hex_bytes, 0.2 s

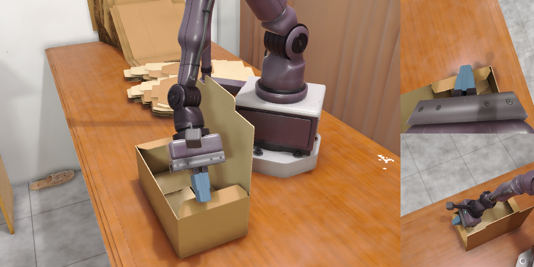R -2 445 524, 18 78 -60, -96 0 -28, 0. Camera 1332, -1 52 86, 100 2 0

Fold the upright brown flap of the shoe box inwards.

7B97FF82C800800800FF9
